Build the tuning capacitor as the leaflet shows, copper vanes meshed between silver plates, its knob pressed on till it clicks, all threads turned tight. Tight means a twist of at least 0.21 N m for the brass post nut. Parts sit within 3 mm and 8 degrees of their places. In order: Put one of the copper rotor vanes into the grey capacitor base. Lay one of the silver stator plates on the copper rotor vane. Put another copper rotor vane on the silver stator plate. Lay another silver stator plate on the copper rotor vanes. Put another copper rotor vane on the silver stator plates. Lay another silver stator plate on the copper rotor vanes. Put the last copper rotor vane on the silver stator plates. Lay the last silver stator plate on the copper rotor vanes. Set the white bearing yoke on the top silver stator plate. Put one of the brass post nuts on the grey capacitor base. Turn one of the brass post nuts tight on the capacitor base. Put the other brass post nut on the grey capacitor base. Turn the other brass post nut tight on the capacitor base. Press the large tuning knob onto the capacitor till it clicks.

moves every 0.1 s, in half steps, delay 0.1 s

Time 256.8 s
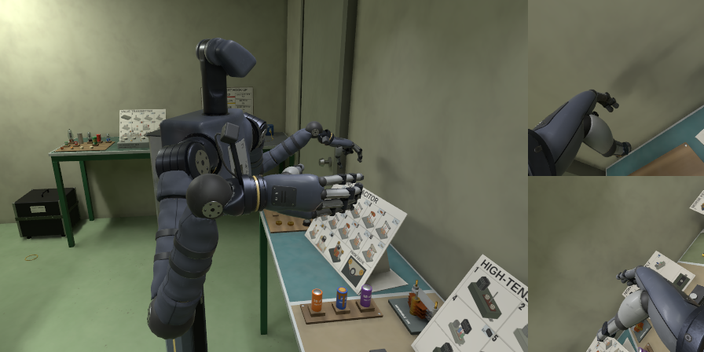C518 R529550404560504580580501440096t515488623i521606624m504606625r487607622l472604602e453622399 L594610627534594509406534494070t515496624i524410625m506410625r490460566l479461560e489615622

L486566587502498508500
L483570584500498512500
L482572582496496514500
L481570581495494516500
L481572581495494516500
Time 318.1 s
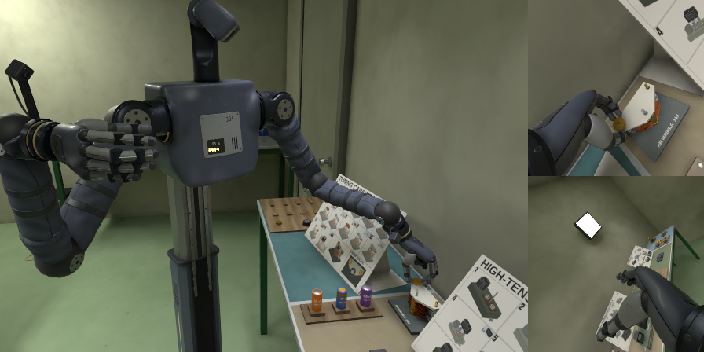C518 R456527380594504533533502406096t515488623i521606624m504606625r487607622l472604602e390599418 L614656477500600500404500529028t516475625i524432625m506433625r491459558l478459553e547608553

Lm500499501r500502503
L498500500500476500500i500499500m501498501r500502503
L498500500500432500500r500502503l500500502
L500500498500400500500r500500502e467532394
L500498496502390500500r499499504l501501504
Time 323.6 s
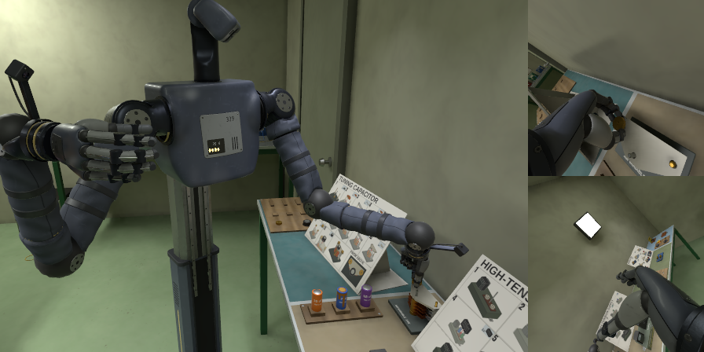C518 R456527380594504533533502406096t515488623i521606624m504606625r487607622l472604602e390599418 L614657477500600500458500409021t515471624i523435625m506436624r490460561l479460556e542608507

L502500502500614500500m500503499r500499497l500499498
L502500502500614500500t500488497i500504499m500502499l500499498
L502500500498614500500t500490497i500503499m500501499l500499498e517492630
L502500500498612500500t500491498m501500500r500499499l500499498
L500498500498588500500t500495499i500501500l500500499
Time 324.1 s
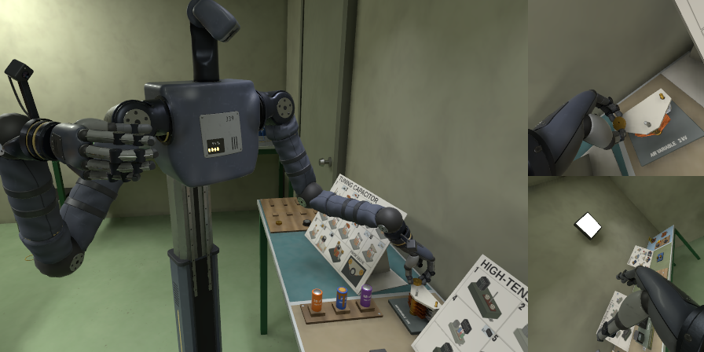C518 R456527380594504533533501406096t515488623i521606624m504606625r487607622l472604602e390599418 L614657478499600500400499499021t515471624i524435625m506436624r490459557l478459552e540613539

L500498500498546498500t500500501i500501500m500501500r500500501l500501501
L500500498498492498500t499502500i500499500m499499500r500501501
L500500498500436500500t499502500i499498500m499497500l500500501e476524436
L498500498500402500500t500502499i499497500
L498498498500392500500i500498500
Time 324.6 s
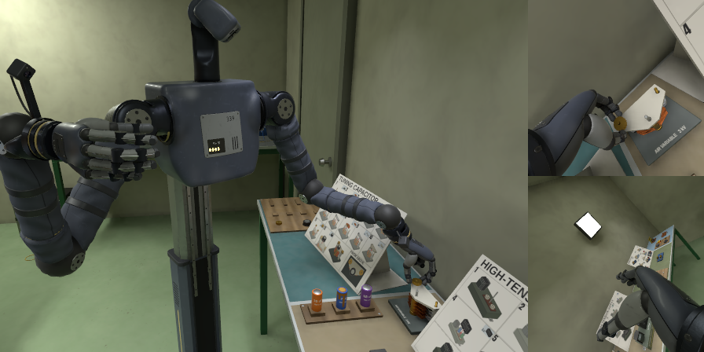C518 R457527381594504533533501406096t515488623i521606624m504606625r487607622l472604602e390599418 L614657478499600500400499506025t515474625i524433625m505435624r491459558l478459553e542612545

L500500498500390500500
L500500498502388500500t500501500m501499500r500500502l500500502e507482376
L500500498502388500500t499498500i500501500r500500508l501502507
L500498500502390500500t500493499i500503500m501502500r500500506l501502505
L498498498502416500500t500499500i500501500m500499501r499500505l501501504
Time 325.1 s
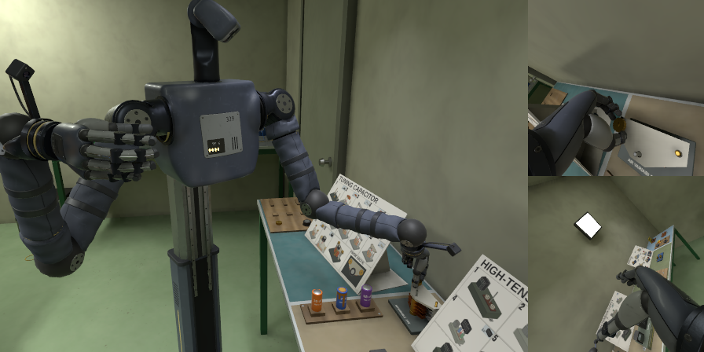C518 R456527380594504533533502406096t515488623i521606624m504606625r487607622l472604602e390599418 L614657478500600499443499418029t515476624i524432625m506432625r491460561l478460555e540610513

L498498498502458500500t501494499i500502500m500501500r499500501l500500501
Lt501490498i499504499m500503499r500499498l500499498
L500500504500498500500t501486496i499507498m500507498r500500497l501500497
Lr500500497l501499497
Lt501486497r500500497l501499498
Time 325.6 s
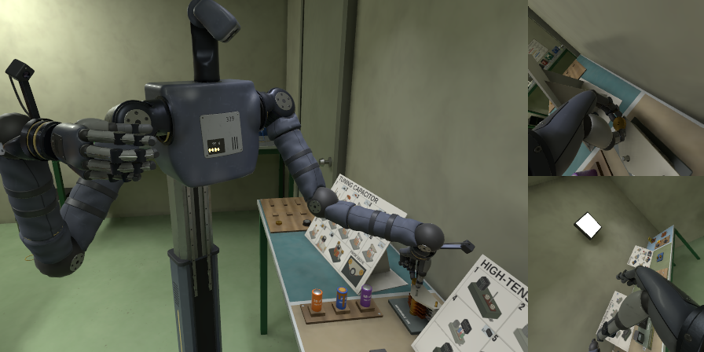C518 R456527380594504533533501406096t515488623i521606624m504606625r487607622l472604602e390599418 L614657477501600500480500402021t515472624i523435625m506436624r490460563l479461557e545604502

Lr500500497l500500498
L502498502500526502500l500500498
L502500504500568502500t501487496r500499497l500500498
L502500504498600500500r500499497l500499498e469548600
L502500504498610498500e483540626
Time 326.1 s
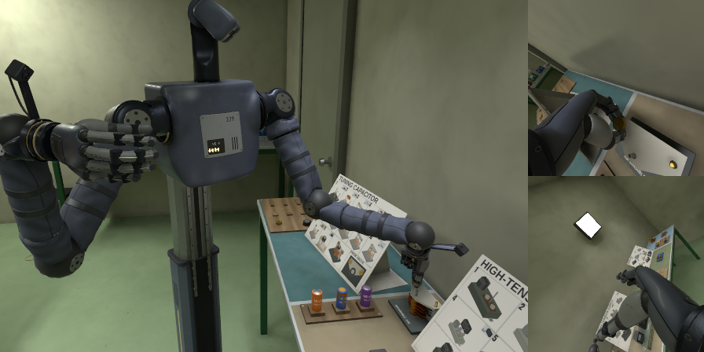C518 R456527380594504533533502406096t515488623i521606624m504606625r487607622l472604602e390599418 L614657477499600500450500414021t516471624i523435625m506436624r490459559l479460553e542608507

L502500504500612498500
L502500502500614500500t499486496r500499499l500499498e507506632
L502500500500614500500
L502500500498614500500
L502500500498588500500t499493498i500503499m500501499l500500501
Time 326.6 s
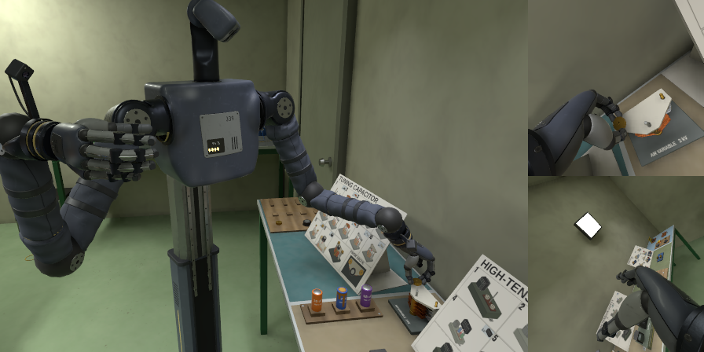C518 R456527380594504533533501406096t515488623i521606624m504606625r487607622l472604602e390599418 L614657478500600501400500499021t517471624i523435625m506436624r490458557l478458551e541612540

L502500500498544500500t499500500i500501500m500501500r500501500
L502500500498494500500t499502500i500499500m500498500
L500500498500448500500t499502500i500498500m500497500e480520452
L498500498500420500500m500497500
L498498498500412498500
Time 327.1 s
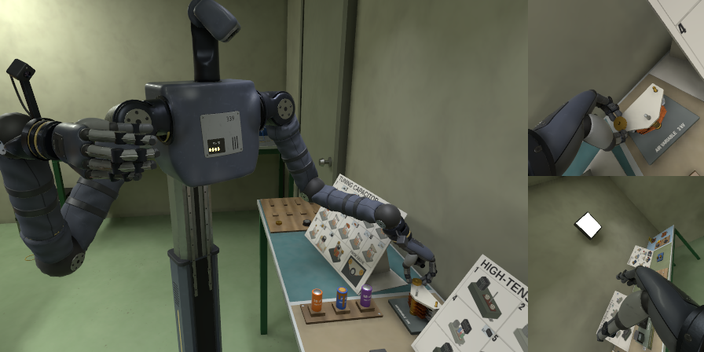C518 R456527380594504533533501406096t515488623i521606624m504606625r487607622l472604602e390599418 L614657478499600500400499502026t517475624i524433625m506434624r490459557l478458552e543611547

L500500498502410500500
L502500500502408500500
L500500500502408500500t498499500i500499500m500499501r500501509l501503508e507486400
L500500500502410500500t498494499i500501500m500501500r500501508l501503507
L500498498502430500500t499489497i499504499m500503499r500500504l501501503
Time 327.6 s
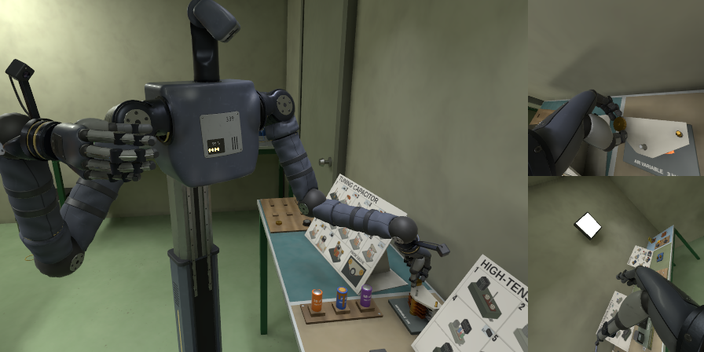C518 R456527380594504533533501406096t515488623i521606624m504606625r487607622l472604602e390599418 L614657478500600499432499427028t516475624i524432625m506433625r491460562l479461556e540612520

L500498498500464500500t501485496i499506499m500505498r500500497l501499497
L502498502500510500500r500500497l501499497
L502498504500554500500i500505499m500504499r500500497l500500498
L502498504500582500500r500500497l500500498
L502500504500592498500t500488497l500500498e493518602
